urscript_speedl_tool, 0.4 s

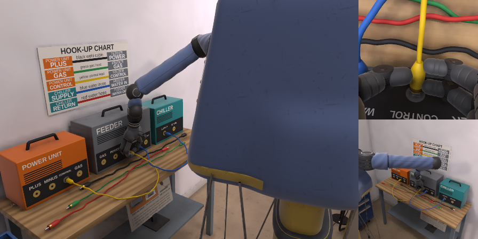R -272 668 1432, -16 97 16, -56 4 -83, 11, tips 0 -18 158, 15 15 160, -15 16 160. Base. Camera 719, 0 31 95, 100 1 0

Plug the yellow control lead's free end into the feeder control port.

speedl(in_tool([-0.006, 0.000, 0.002, -0.01, -0.01, 0.00]), a=5)
rq_move(255)
set_thumb([0.000, 0.003, -0.006])
set_index([0.000, 0.004, 0.002])
set_middle([0.000, 0.000, 0.000])
set_base([0.000, 0.000, 0.000])
